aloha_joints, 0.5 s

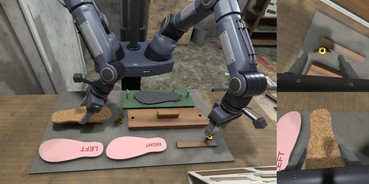R joints -11 45 2 100 116 -66 140, 485 -236 74, 7 -56 -82, -99 -11 0, 77. L joints -6 51 -18 68 -6 60 17, 597 263 80, 0 0 -100, 34 -94 0, 70. Torso joints 497. Base. Camera 900 -87 578, -72 11 -69, 10 99 6
[-0.099, 0.887, -0.321, 1.185, -0.113, 1.055, 0.301, 0.64, -0.186, 0.793, 0.039, 1.752, 2.024, -1.156, 2.450, 0.70, 0.497, 0.000, 0.000, 0.000]

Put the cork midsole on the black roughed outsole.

[-0.099, 0.889, -0.321, 1.183, -0.113, 1.055, 0.301, 0.64, -0.386, 0.578, 0.121, 2.081, 1.682, -1.079, 2.279, 0.61, 0.497, 0.000, 0.000, 0.000]
